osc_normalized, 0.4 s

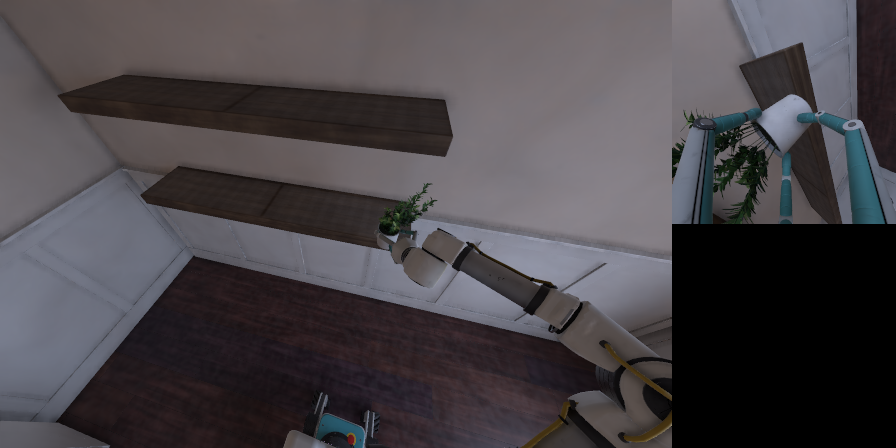R 657 -24 1218, 76 27 -59, -57 71 -41, 72, tips 0 -46 203, 26 15 199, -43 30 203. Base. Camera 94 16 1863, 65 20 -73, 29 -96 0

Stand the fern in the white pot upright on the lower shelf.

[0.237, 0.190, -0.032, 0.014, -0.012, 0.000, 0.34, 0.000, 0.000, 0.000, 0.000, 0.000, 0.000, 0.000, 0.000, 0.000, 0.000, 0.000, 0.000]
